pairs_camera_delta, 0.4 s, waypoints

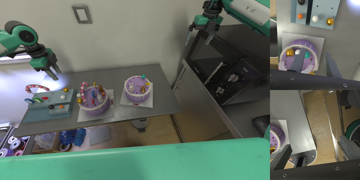R 337 -260 558, -1 61 79, 100 -5 5, 110. L -414 -81 541, 0 61 79, -13 -79 60, 42. Base. Camera 632, 0 -61 -79

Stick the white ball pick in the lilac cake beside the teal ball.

R: position x=-1 y=+0 z=+0 | L: position x=-61 y=+55 z=+47 rotation rx=-0.5 ry=-0.7 rz=-0.1 | base forward=+0 left=+0 turn_left=+0.0
